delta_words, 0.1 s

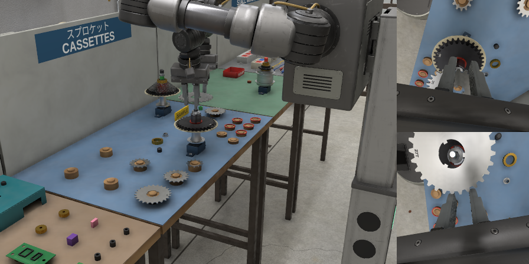R 3 449 1472, -3 99 -15, -98 0 21, 22. L -23 449 1345, 3 99 15, -98 0 20, 22. Base. Camera 648, 0 38 93, 100 0 0

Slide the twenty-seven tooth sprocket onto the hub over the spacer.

R left 1 down 26 near 7 tipnear 1 L right 2 down 26 away 4 tipaway 1 close 1
